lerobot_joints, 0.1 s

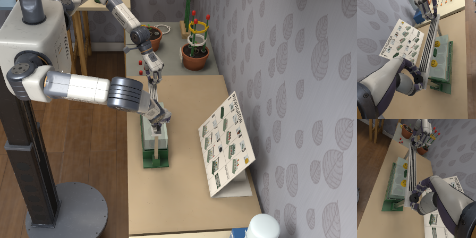R joints 101 17 -143 98 -46 3 141, 487 -16 1037, 0 1 -100, 26 97 0, 21, tips 14 28 124, 24 64 125, 6 64 125, -10 42 57, -22 42 51. L joints 58 76 -92 112 73 -27 -6, 446 295 1036, 0 0 -100, -72 69 0, 21, tips 15 -28 124, 24 -64 125, 6 -65 125, -10 -42 56, -22 -42 51. Torso joints 932. Camera 522 -1214 2295, 3 71 -71, 100 2 7
{"right_j1.pos": 100.7, "right_j2.pos": 16.8, "right_j3.pos": -143.4, "right_j4.pos": 98.0, "right_j5.pos": -45.7, "right_j6.pos": 2.5, "right_j7.pos": 140.6, "right_grip.pos": 22, "right_thumb_x.pos": 14.3, "right_thumb_y.pos": 28.1, "right_thumb_z.pos": 124.0, "right_index_x.pos": 23.8, "right_index_y.pos": 64.5, "right_index_z.pos": 125.2, "right_middle_x.pos": 6.1, "right_middle_y.pos": 64.1, "right_middle_z.pos": 124.8, "right_ring_x.pos": -10.3, "right_ring_y.pos": 41.6, "right_ring_z.pos": 56.7, "right_little_x.pos": -21.7, "right_little_y.pos": 41.7, "right_little_z.pos": 51.5, "left_j1.pos": 58.5, "left_j2.pos": 76.3, "left_j3.pos": -91.5, "left_j4.pos": 112.4, "left_j5.pos": 73.2, "left_j6.pos": -26.8, "left_j7.pos": -5.5, "left_grip.pos": 22, "left_thumb_x.pos": 15.0, "left_thumb_y.pos": -28.4, "left_thumb_z.pos": 124.3, "left_index_x.pos": 24.0, "left_index_y.pos": -64.2, "left_index_z.pos": 125.3, "left_middle_x.pos": 6.5, "left_middle_y.pos": -65.2, "left_middle_z.pos": 124.8, "left_ring_x.pos": -10.0, "left_ring_y.pos": -41.9, "left_ring_z.pos": 55.8, "left_little_x.pos": -22.2, "left_little_y.pos": -41.7, "left_little_z.pos": 50.7, "t1.pos": 931.8}

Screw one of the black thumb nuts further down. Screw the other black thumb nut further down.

{"right_j1.pos": 103.0, "right_j2.pos": 14.4, "right_j3.pos": -146.5, "right_j4.pos": 99.5, "right_j5.pos": -41.8, "right_j6.pos": -2.0, "right_j7.pos": 142.2, "right_grip.pos": 6, "right_thumb_x.pos": 17.5, "right_thumb_y.pos": 47.7, "right_thumb_z.pos": 117.9, "right_index_x.pos": 22.8, "right_index_y.pos": 54.8, "right_index_z.pos": 122.2, "right_middle_x.pos": 5.4, "right_middle_y.pos": 56.7, "right_middle_z.pos": 122.1, "right_ring_x.pos": -10.5, "right_ring_y.pos": 41.6, "right_ring_z.pos": 56.7, "right_little_x.pos": -21.5, "right_little_y.pos": 42.3, "right_little_z.pos": 50.7, "left_j1.pos": 59.3, "left_j2.pos": 76.2, "left_j3.pos": -91.6, "left_j4.pos": 111.8, "left_j5.pos": 78.1, "left_j6.pos": -27.5, "left_j7.pos": -11.7, "left_grip.pos": 7, "left_thumb_x.pos": 17.2, "left_thumb_y.pos": -48.7, "left_thumb_z.pos": 118.1, "left_index_x.pos": 22.7, "left_index_y.pos": -54.1, "left_index_z.pos": 122.5, "left_middle_x.pos": 6.1, "left_middle_y.pos": -55.8, "left_middle_z.pos": 121.9, "left_ring_x.pos": -10.1, "left_ring_y.pos": -42.1, "left_ring_z.pos": 55.6, "left_little_x.pos": -21.8, "left_little_y.pos": -41.7, "left_little_z.pos": 50.6, "t1.pos": 928.9}
